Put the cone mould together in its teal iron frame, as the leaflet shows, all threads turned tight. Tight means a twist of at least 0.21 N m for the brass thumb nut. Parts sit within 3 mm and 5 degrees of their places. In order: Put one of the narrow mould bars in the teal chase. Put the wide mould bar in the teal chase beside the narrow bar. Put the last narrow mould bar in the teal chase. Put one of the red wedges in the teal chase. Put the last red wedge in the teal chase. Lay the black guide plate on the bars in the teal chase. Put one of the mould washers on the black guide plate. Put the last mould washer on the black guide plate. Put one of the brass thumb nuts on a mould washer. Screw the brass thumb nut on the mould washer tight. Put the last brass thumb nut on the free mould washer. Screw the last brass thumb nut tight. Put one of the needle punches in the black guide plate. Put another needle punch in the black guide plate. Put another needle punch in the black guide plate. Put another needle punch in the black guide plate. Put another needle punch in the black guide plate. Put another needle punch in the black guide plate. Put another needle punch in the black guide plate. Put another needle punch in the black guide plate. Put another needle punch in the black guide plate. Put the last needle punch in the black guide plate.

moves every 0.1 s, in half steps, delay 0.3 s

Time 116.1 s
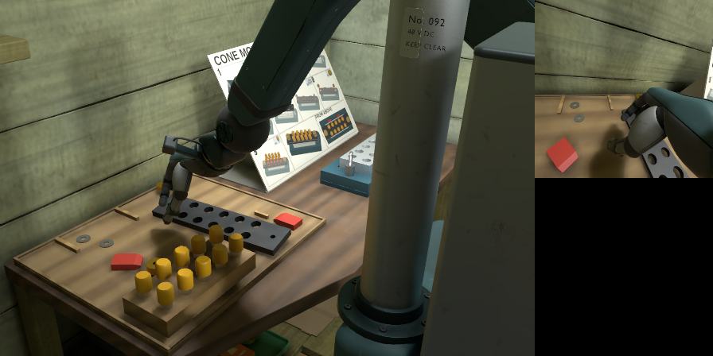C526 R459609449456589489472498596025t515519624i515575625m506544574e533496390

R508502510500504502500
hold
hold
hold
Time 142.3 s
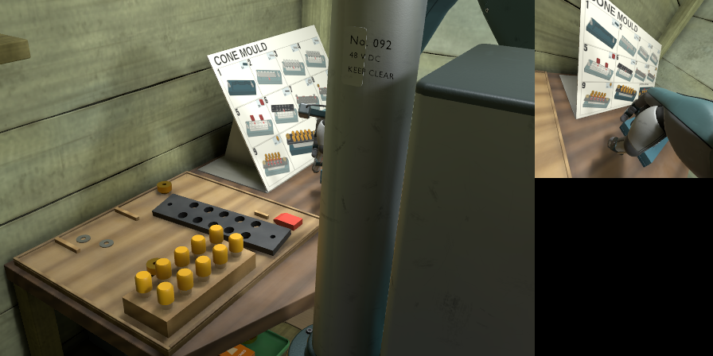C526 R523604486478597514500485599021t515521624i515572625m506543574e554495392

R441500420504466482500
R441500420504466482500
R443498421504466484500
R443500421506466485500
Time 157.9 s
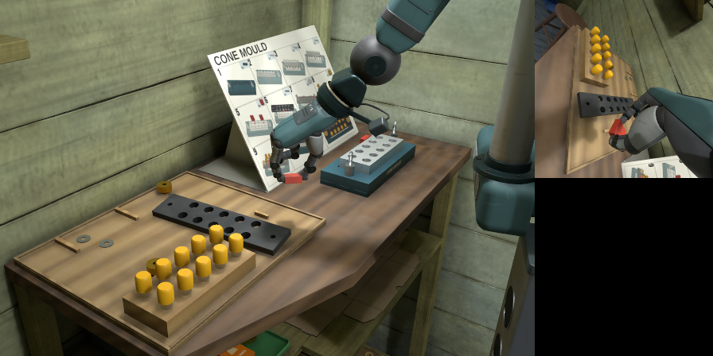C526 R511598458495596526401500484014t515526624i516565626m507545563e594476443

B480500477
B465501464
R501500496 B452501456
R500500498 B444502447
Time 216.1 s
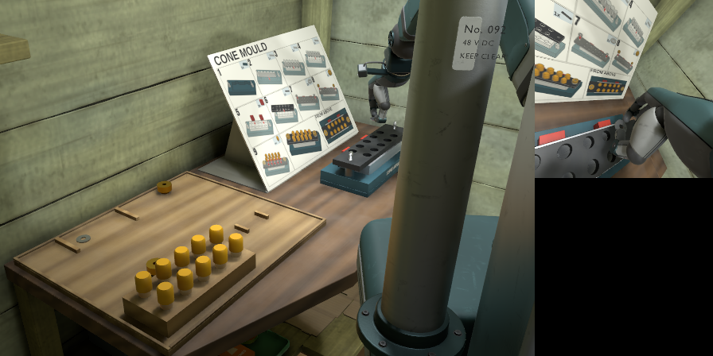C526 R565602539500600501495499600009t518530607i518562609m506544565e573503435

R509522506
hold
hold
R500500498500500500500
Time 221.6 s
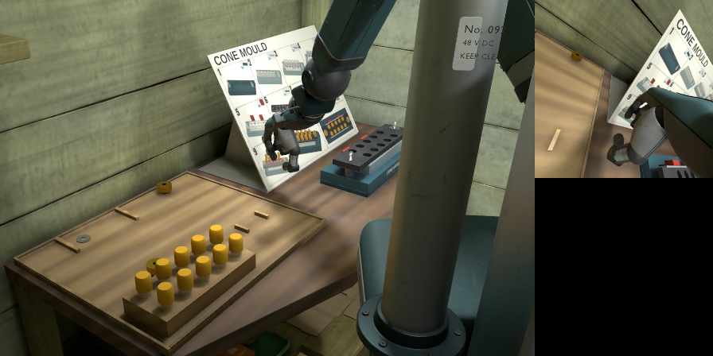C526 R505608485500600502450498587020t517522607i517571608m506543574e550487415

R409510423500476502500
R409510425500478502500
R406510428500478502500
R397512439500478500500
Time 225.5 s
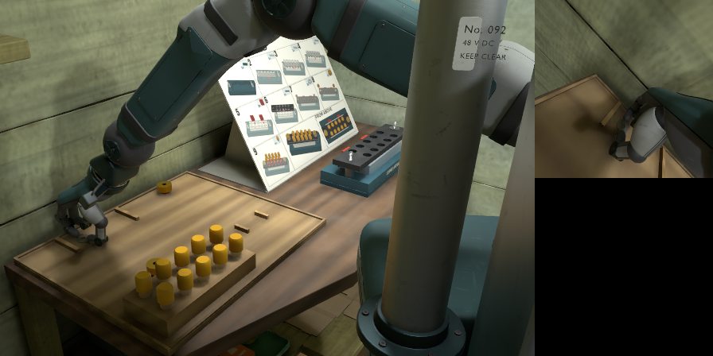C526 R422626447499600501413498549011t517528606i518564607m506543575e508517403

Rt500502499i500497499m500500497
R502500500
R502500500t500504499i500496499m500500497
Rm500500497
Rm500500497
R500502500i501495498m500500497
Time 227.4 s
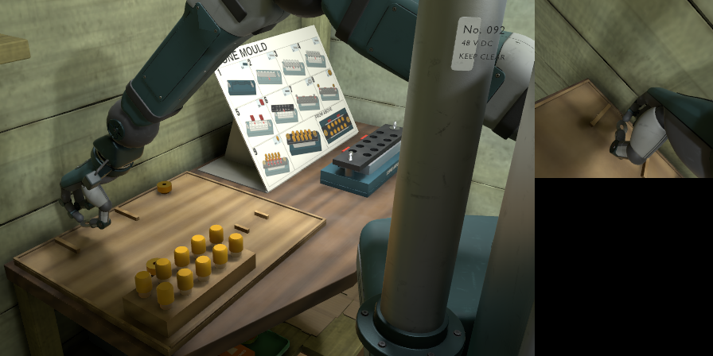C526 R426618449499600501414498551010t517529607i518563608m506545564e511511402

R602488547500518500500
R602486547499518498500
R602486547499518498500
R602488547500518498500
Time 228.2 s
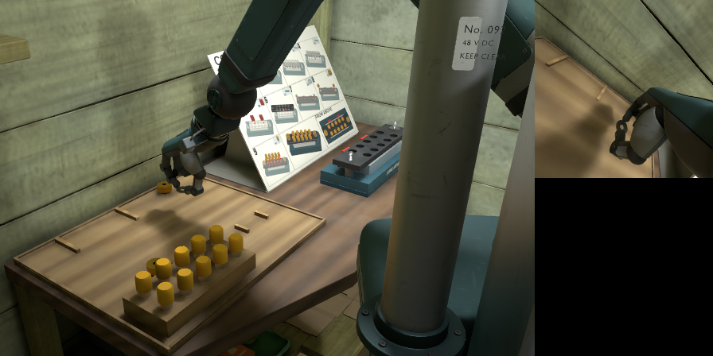C526 R465611467498600501428498570010t517529607i518563608m506545564e531494408

R604488547500522498500
R604488547500522500500
R604486547500522500500
R604488547499522498500
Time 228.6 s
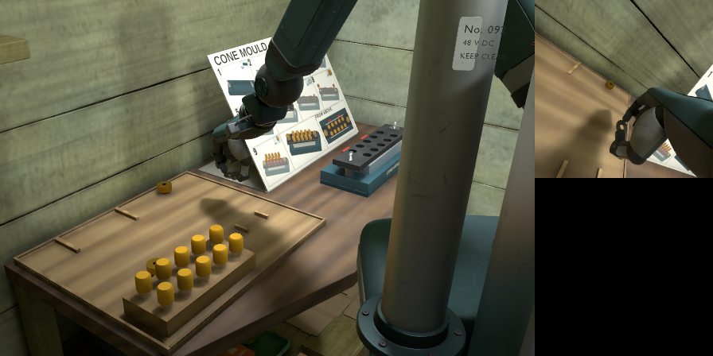C526 R486608476498600501439498580010t517529607i518563608m506545564e541489410

R603486549499522498500
R606488548500522498500
R606488548500522500500
R606486548500522500500
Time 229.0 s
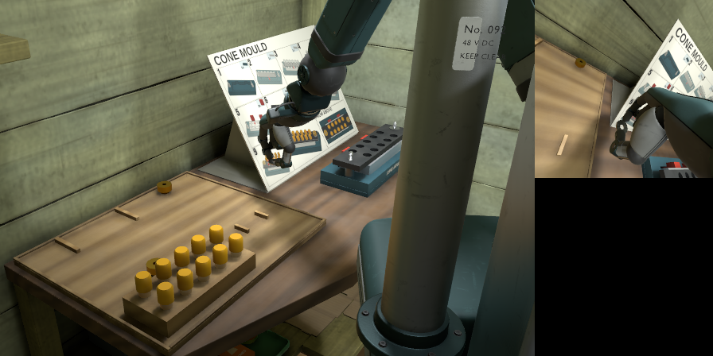C526 R507605486499600501453499588010t517529607i518563608m506545564e550485412

R604486547500522500500
R602490545500522500500
R593496541500518498500
R562514525500512498500
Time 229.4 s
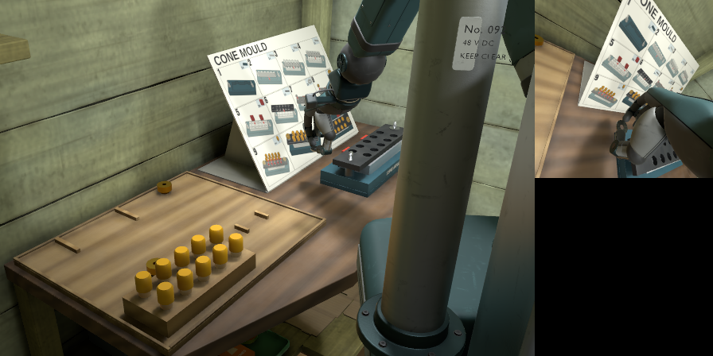C526 R528603496499600501468499595010t517529607i518563608m506545564e559484414

R530528511
R511522505t500502498i501496498
R506508501t500501499i501497499m500500501
Rm500500502
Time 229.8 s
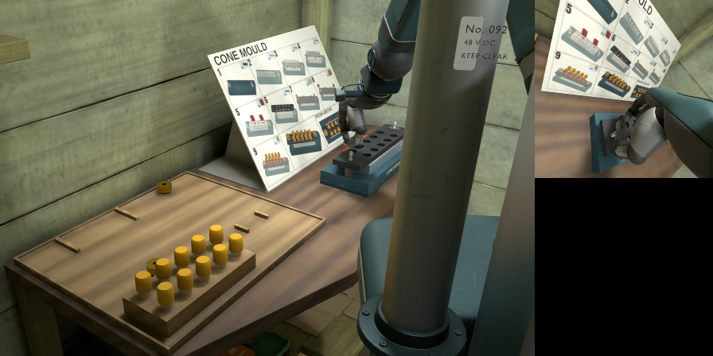C526 R543604503499600501479499598010t517529607i518563608m506545564e565485417

Rm500499503
hold
hold
R500506500
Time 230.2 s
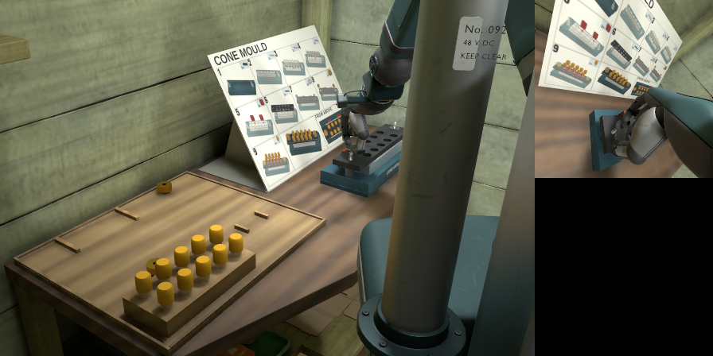C526 R544606503500600501479499598010t517529607i518563608m506544566e565486419

R500510500
R500512500
R500508498
R500504498
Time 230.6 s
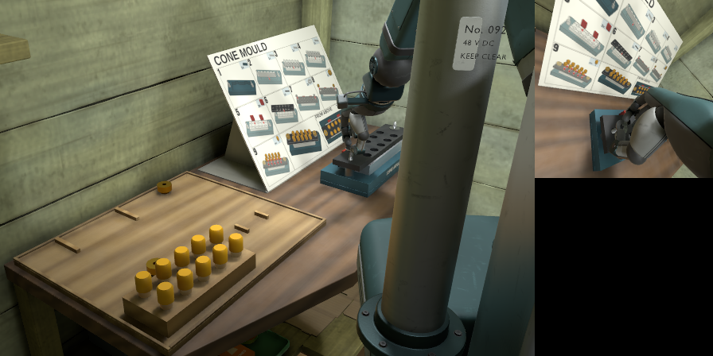C526 R544606503500600501479499598009t517529607i518563608m506544567e565486419

R500502500
hold
hold
R500508500
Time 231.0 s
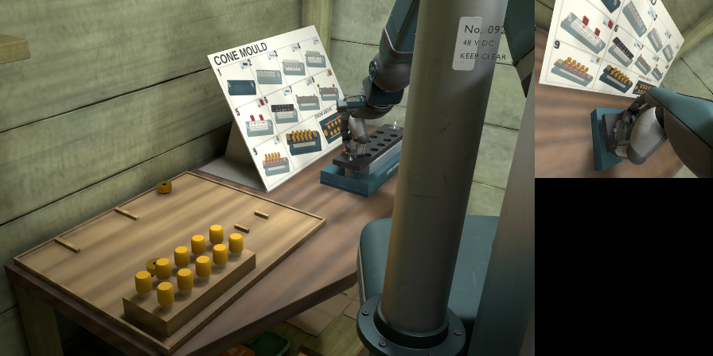C526 R544608503500600501479499598009t517529607i518563608m506544567e565487420

R500516500
R500518500
R500514500
hold
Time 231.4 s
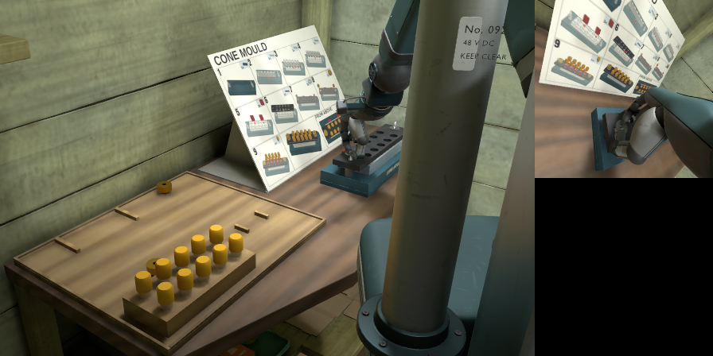C526 R544609503500600501479499598009t517529607i518563608m506544567e565488421

hold
hold
hold
hold
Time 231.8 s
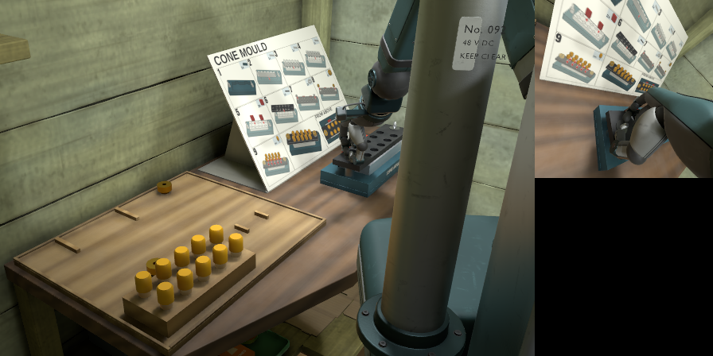C526 R544611503500600501479499598009t517529607i518563608m506544567e565489422

Ri500498499
Rt500501500i500499500
Rt500498500i500502500
Rt500495500i500505500
Rt499495501i499506500
Rt499497500m500500503
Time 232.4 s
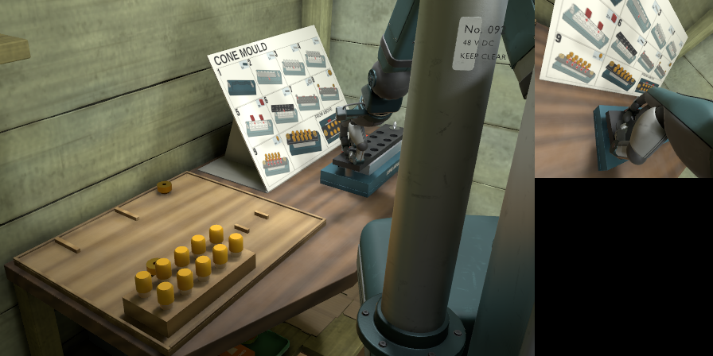C526 R544611503500600501479499598009t517529607i518563608m506544567e565489422

Ri499502499m500500505
Rt500500499m500500505
Rm500500504
hold
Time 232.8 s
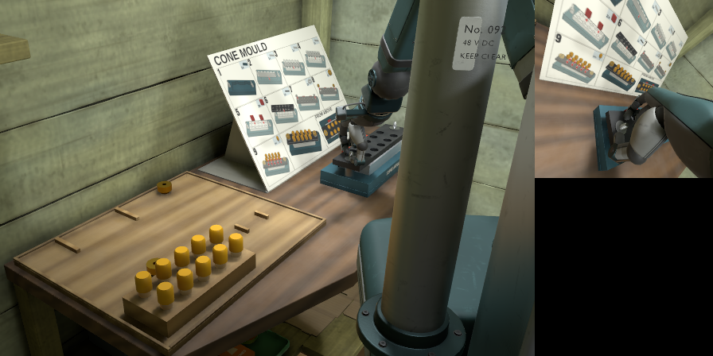C526 R544611503500600501479499598017t517524607i518569608m506543568e565489422

hold
R497478497t499490503i498512504
R489458493500498500500t499485511i498520516
R463460475502492500500t499481516i499517516
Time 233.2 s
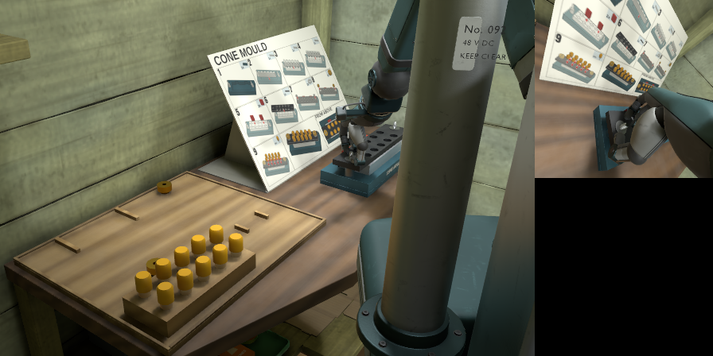C526 R544611503500600501479499598017t517524606i517569607m506543574e565489422

R434478458502484500500t500486513
R414490447502480500500t502492507i500504503
R407498441502478500500t501498502
R404502438504478501500t499499501
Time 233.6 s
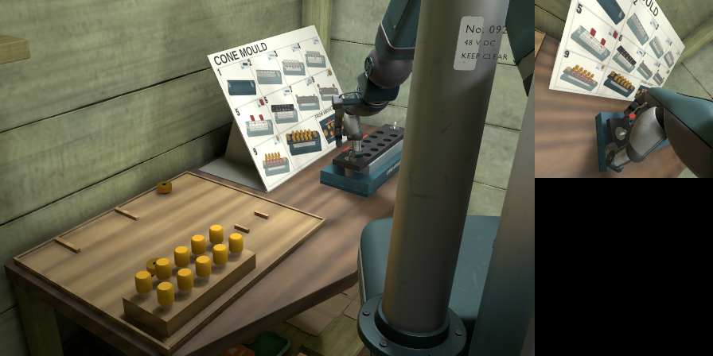C526 R539605499499600502475498597044t516507620i515589623m506543574e564485418

R404502438503476503500
R401500439501476502500
R402500437501476502500
R402502436501476502500
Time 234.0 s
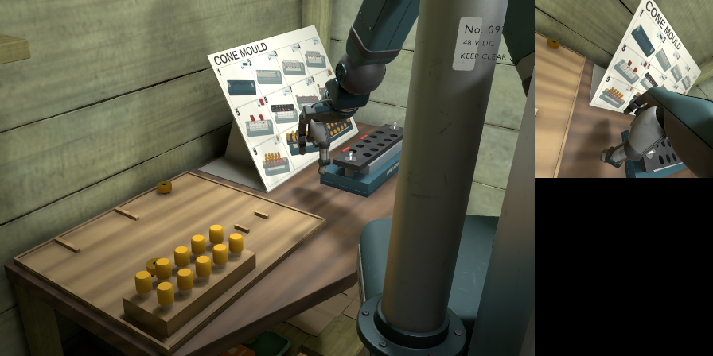C526 R520604487499600505460495592051t516502625i515592625m506543574e558483412

R405502434501476502500
R408502431501476502500
R410502427501476502500
R411502423501476502500
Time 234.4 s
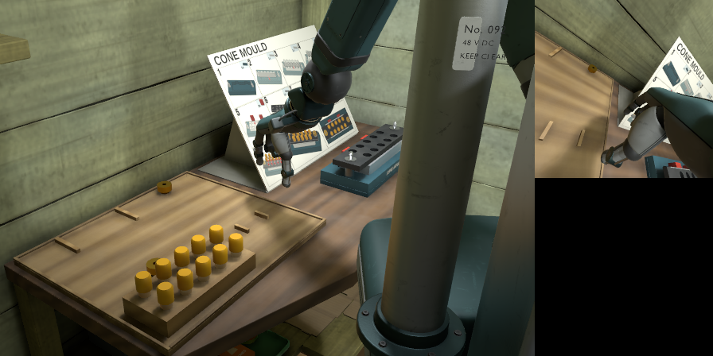C526 R501604475497600506445493583051t515502625i515592625m506543574e550482407

R414500420501476504500
R416500420501478504500
R416500420501476504500
R414502422501476502500
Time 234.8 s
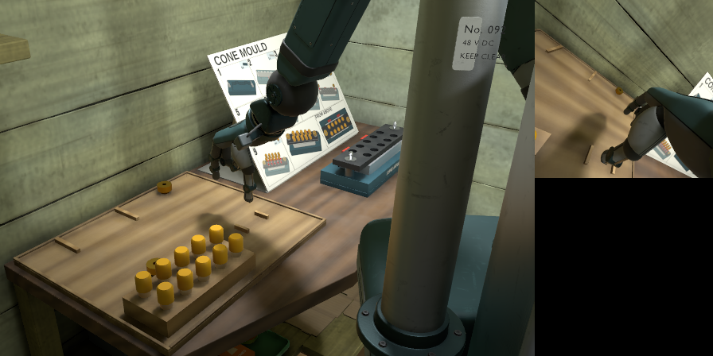C526 R483605460495600507431492572051t515502625i515592625m506543574e543482402

R416502422501476502500
R422504424501478502500
R428508431499482504500
R451522453500488502500
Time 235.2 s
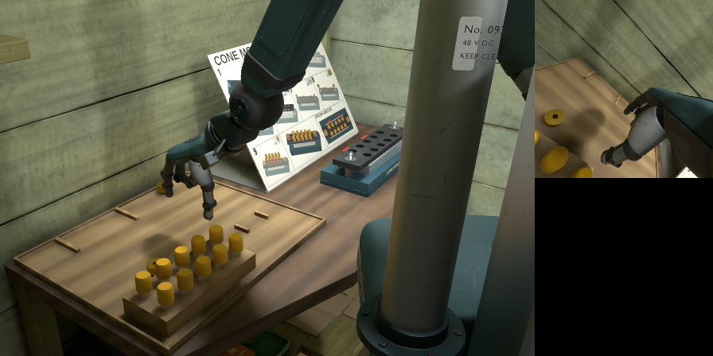C526 R466605444492599507420489559051t515502625i515592625m506543574e536483397

R477530476
R494522490500498502500
R499508496
hold
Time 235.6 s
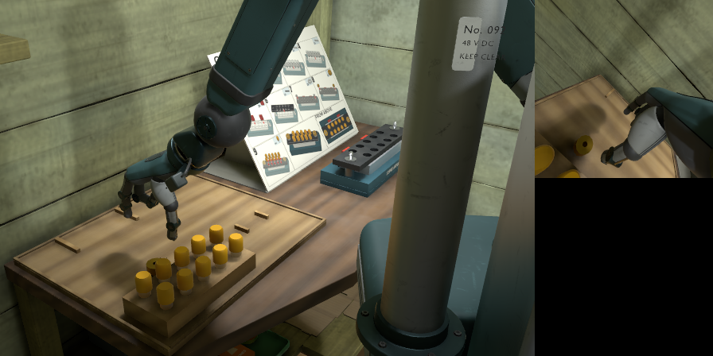C526 R454608433490599506414488550051t515502625i515592625m506543574e529486393

R500500500
hold
hold
R491504487500498500500
R481510475500494500500
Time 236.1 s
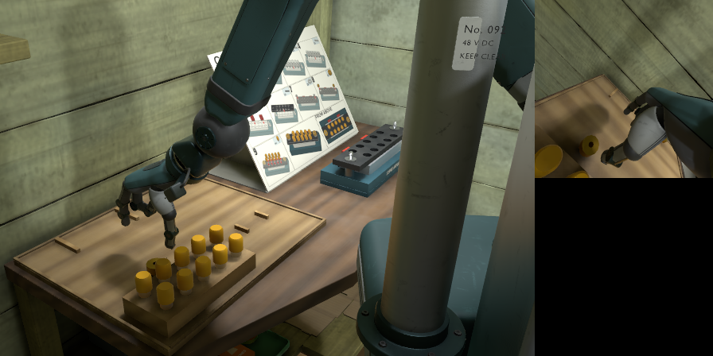C526 R453610432489599506414488550051t515502625i515592625m506543574e527488393

R475512465500492500500
R476512463500492500500
R479516468500492500500
R480518473500494500500
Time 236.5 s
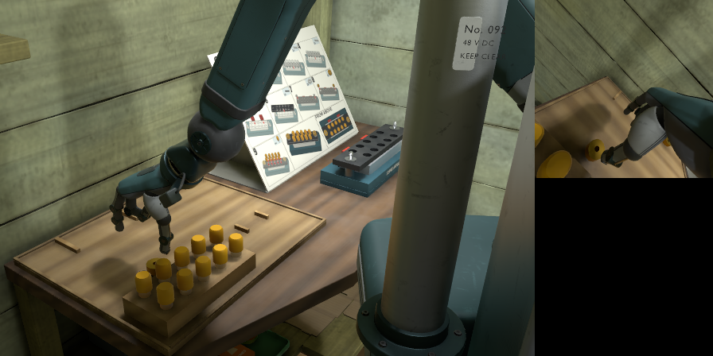C526 R451612429489599506413488547051t515502625i515592625m506543574e526488393

R488518483500496500500
R496520493
R500518498
R500516500
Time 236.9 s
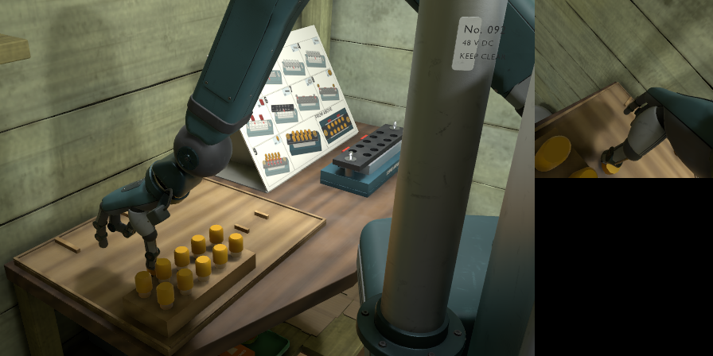C526 R447615422489599505410488543051t515502625i515592625m506543574e522491391

R501510506500502500500
R503504513
R504500517500504500500
R504500517500504500500
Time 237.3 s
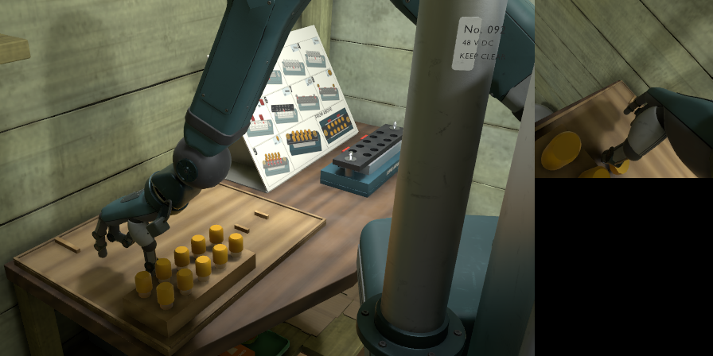C526 R446619422489599505410488542051t515502625i515592625m506543574e520493392

R504500517500504500500
R504500517
R504500519500504500500
R504500519
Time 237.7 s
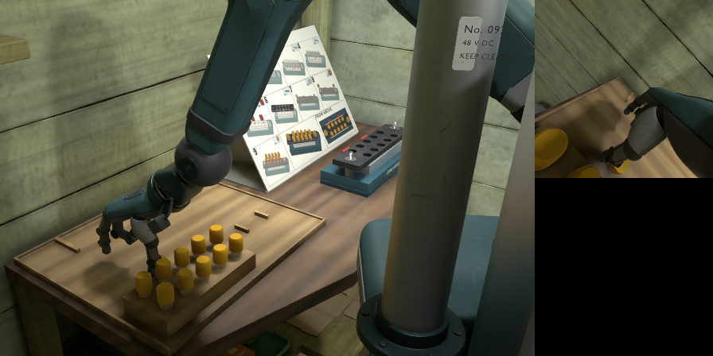C526 R447619426489599505411488545051t516501625i515592625m506543574e520494393

R504500517500504500500t499501499
R506498518
R506498520500504500500
R504500519
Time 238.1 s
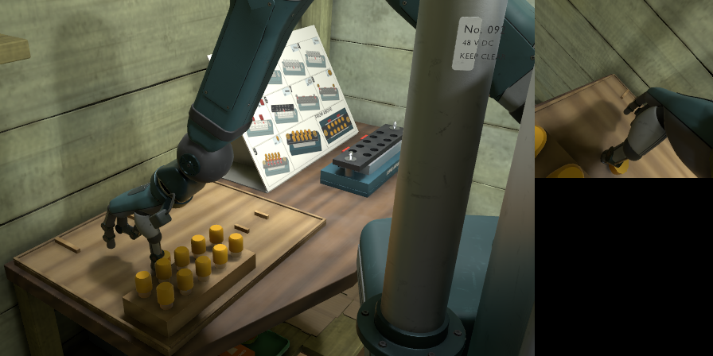C526 R448619429489599506412488547051t516501625i515592625m506543574e520495395

R504500517500502500500t500499500
R504500517500502500500
R504500517500504500500
R505498515
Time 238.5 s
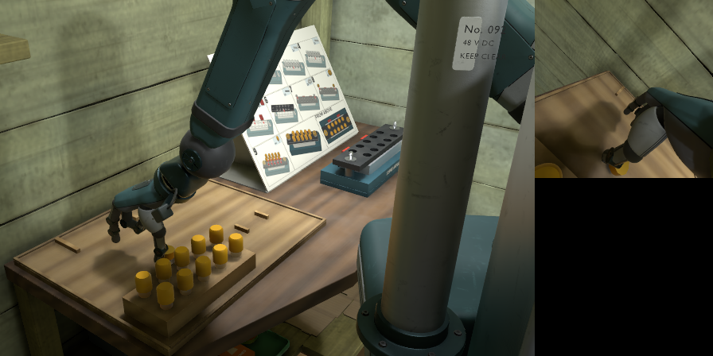C526 R448619433490599506414488549050t515502624i515592625m506543574e521495396

R502490509
R500480500
R500472498
R500468498
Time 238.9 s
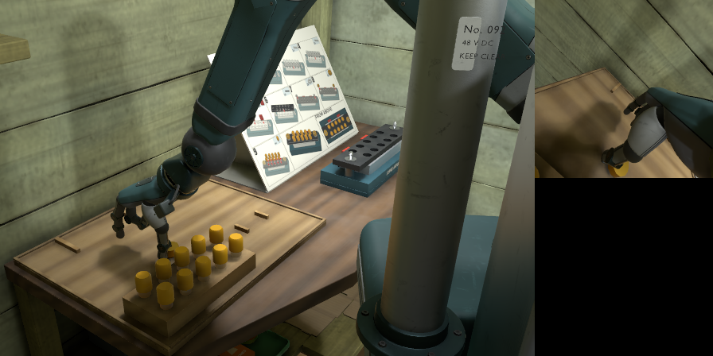C526 R449619436490599506415488551051t515502624i515592625m506543574e521495398

R500468500
R500472500
R500482500
hold
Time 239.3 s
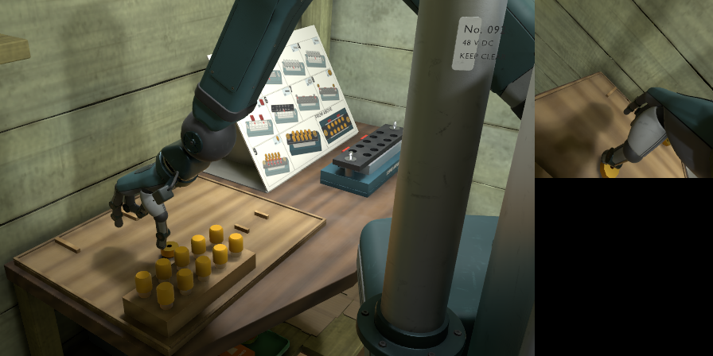C526 R449613436490599506415488551051t515502624i515592625m506543574e524492396

hold
hold
hold
R500482500
R500464500
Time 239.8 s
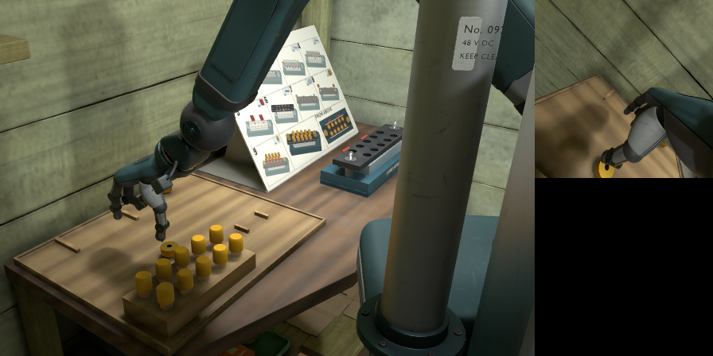C526 R449610436490599506415488551051t515502624i515592625m506543574e526490395

R502448499
R502442499
R500450500
R500464500
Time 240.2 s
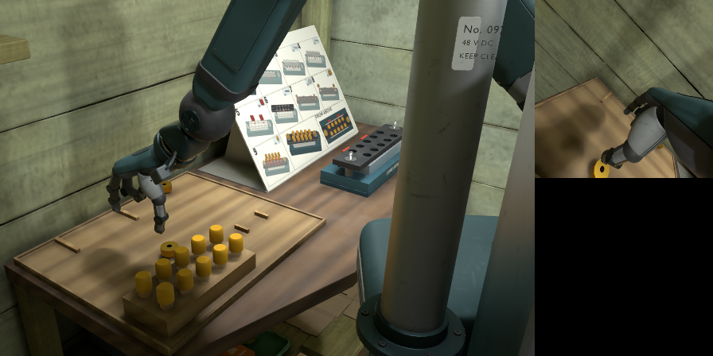C526 R449605436490599506415488551051t515502624i515592625m506543574e527488394

R500480500
hold
hold
hold
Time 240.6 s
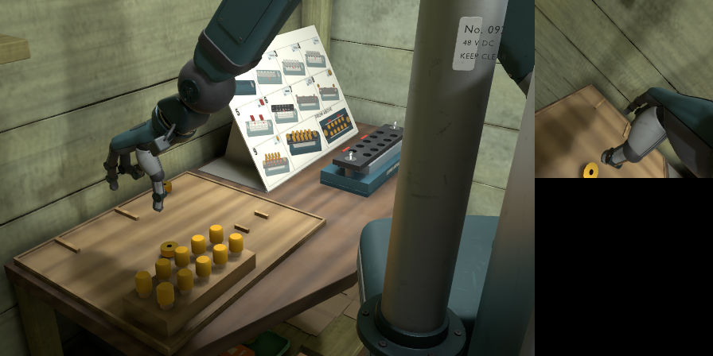C526 R449596436490599506415488551051t515502624i515592625m506543574e533483391

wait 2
Rt500499501i500502501
Rt500494501i500506500
Rt500490500i500510499
R500500500t500489498i500510498
Rt500492498
hold
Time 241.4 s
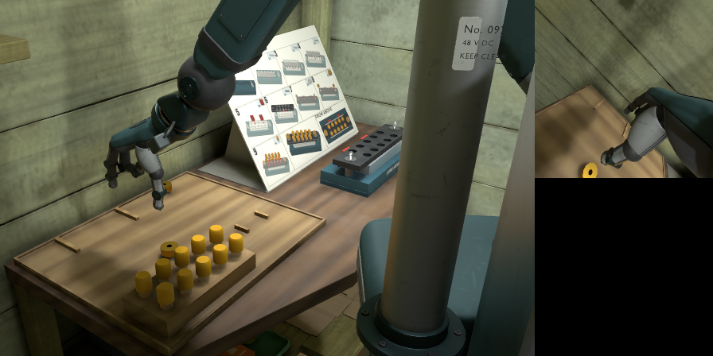C526 R449595436490599506415488551055t515499625i515595626m506543574e533482391

hold
hold
hold
R512516501499502498500t500514502i500487502
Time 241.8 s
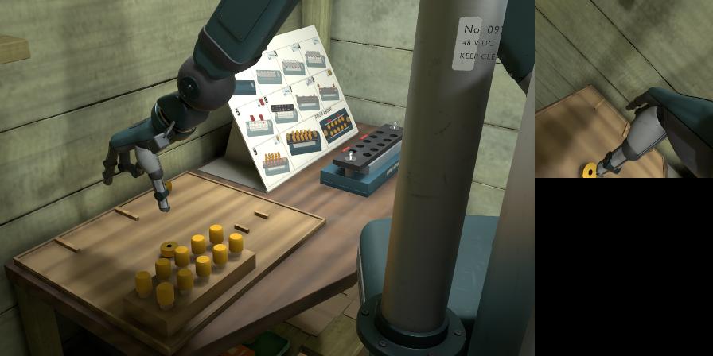C526 R449595436490599506415488551071t515488623i515605624m506543574e533482391

R527536500495504495500t500518502i500483502
R541554500494504490500t500516501i500485501
R548562499493504488500t500511500i500489500
R541552500495504488500t500512500i500490500
R529536501496504493500t500514500i500489500
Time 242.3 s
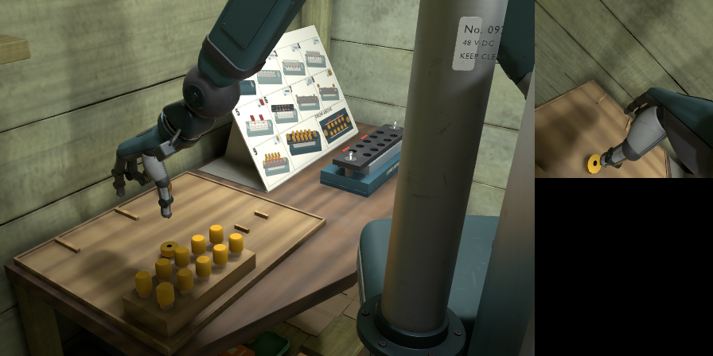C526 R453600436492600504415491552051t515501625i515591626m506543574e532483392

R516520500497502495500t500502500i501500500
Rt501505499i501495499m500500498
Rt500502500i500495500m500500501
Ri500495500m500500501
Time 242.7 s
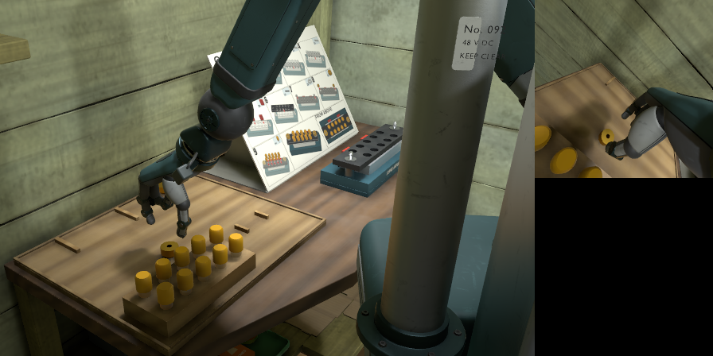C526 R460610436499600500416499555030t515516625i515578626m506543574e530486395

Ri500499500
Rt500506499i500495499m500500498
R500508500t500502500i500497500m500500499
R500522500t500505499i500494499m500500498
R500534500t500499500i500502500m500500501
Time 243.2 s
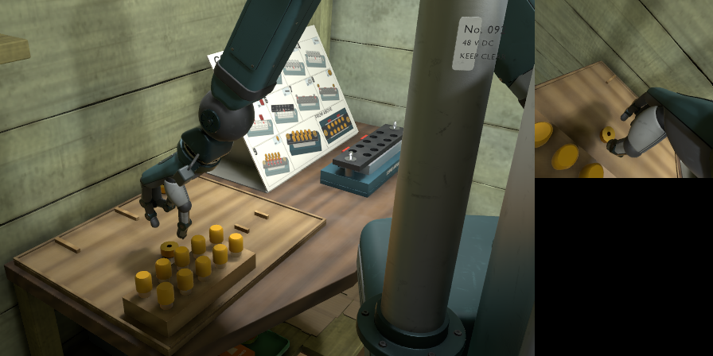C526 R461611436500600500416500555026t515518625i515575625m506543574e530486395

R500538500
R502532499
R502526500
R500518500
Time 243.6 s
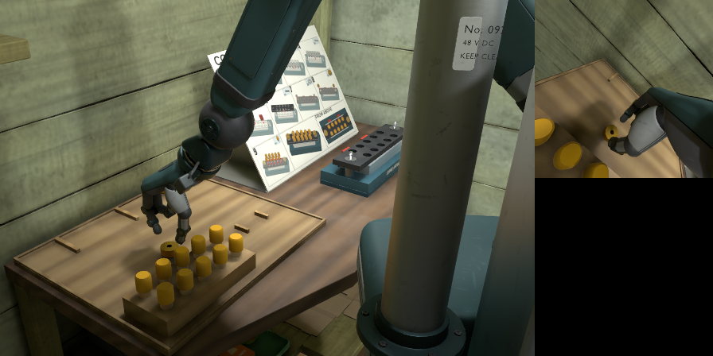C526 R461615436500600500416500555019t515522624i515570625m506543573e528489397

R500508500
hold
hold
hold
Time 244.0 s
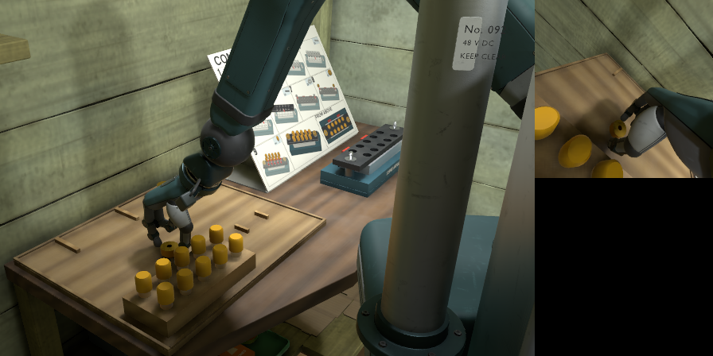C526 R461620436500600500416500555023t515521624i515573625m506543574e525492399

hold
Rt500504500i500496500
hold
Rt500504500
Rt500503500i500496500
Rt500503500
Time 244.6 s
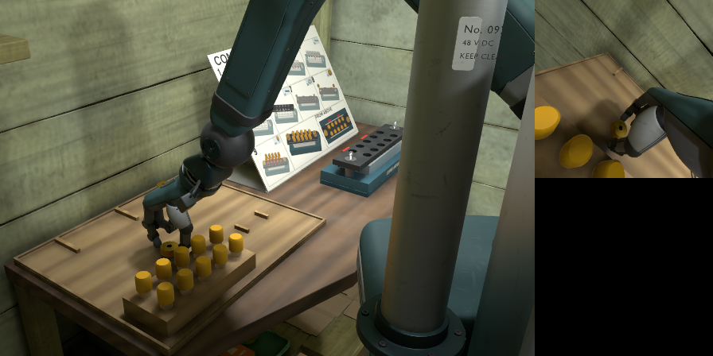C526 R461621436500600500416500555022t515521624i515573625m506543574e525492399

Rt500503500i500497500
Rt500499500i500501500
Rt500505499i500495499m500500499
Rt501512497i501489497m500500497
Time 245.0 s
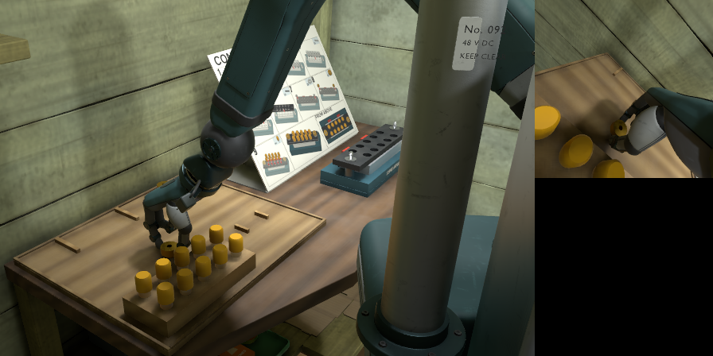C526 R461621436500600500416500555015t515525624i515568625m506543574e525492399

Rt501515496i502485496
Rm500500497
Rt501512497i502488497m500500497
R500496500t501507499i501493499m500500497
R500482500t500505499i500495499m500500497
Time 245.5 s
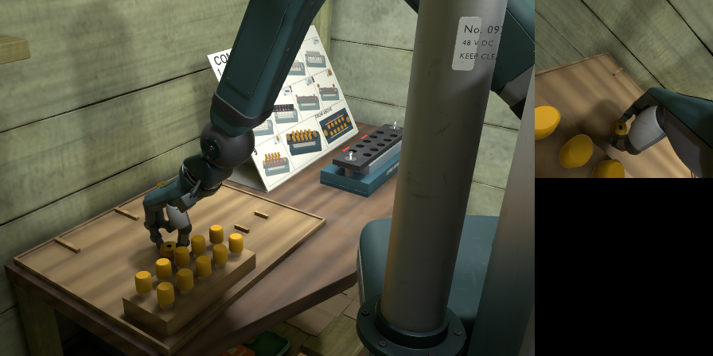C526 R461621436500600500416500555013t515527624i516566625m507543571e525492399

R502466500t501505499m500500497
R510450509500502500500m500500497
R522444520500506500500m500500497
R545456544500512500500t501507499i501494499m500501498
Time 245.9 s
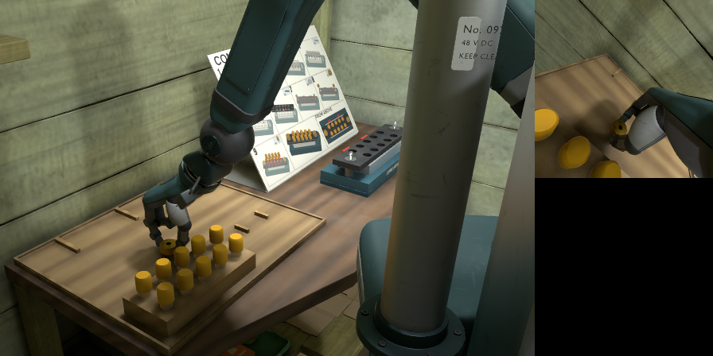C526 R461618436500600500416500555014t515527624i515567625m507543568e526491398

R567472565500520500500t500508498i501492498m500501498
R580484579500524500500t501510498i502490498
R583486582500524500500t501511497i502489497m500501499
R587490583500524498500t501513497i501487497
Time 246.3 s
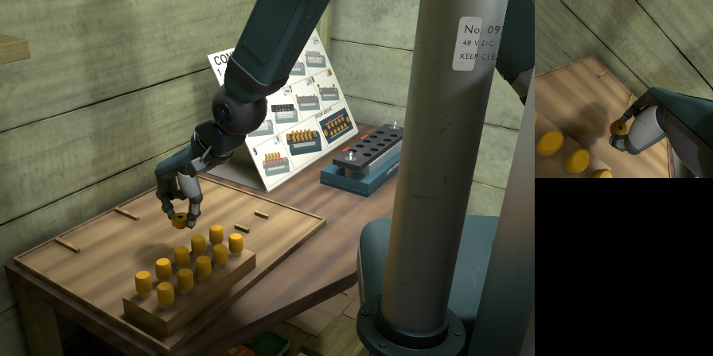C526 R467609442500600500420500560014t515527624i515567625m507544564e533485396

R589488585500526498500t501514496i501486496
R589488585500526500500
R587488584500526500500t502515496i503485496
R589488585500524498500
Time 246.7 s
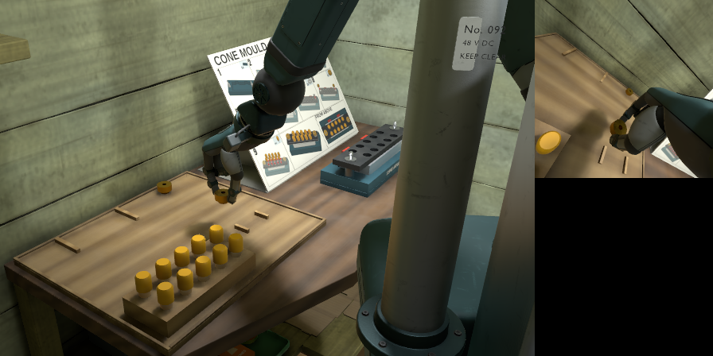C526 R484606459500600500432500573014t515527624i515566625m507545563e541483401

R589490585500524498500
R589490585502524500500
R589488585502524500500
R589488585500522498500
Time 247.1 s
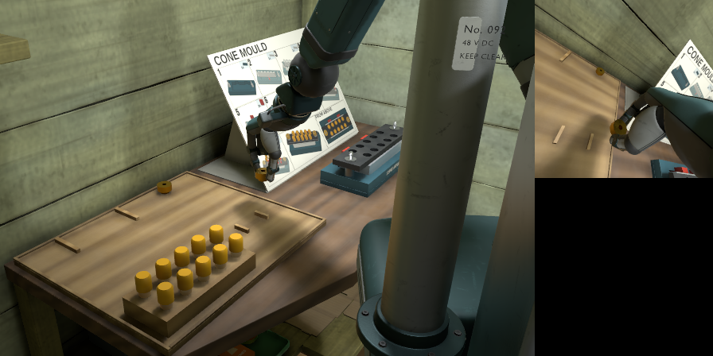C526 R501604476500600500446500584013t515527624i516566625m507545563e549482406

R589488583500522498500
R589488583500522500500
R589488583500520500500
R589488583502520499500
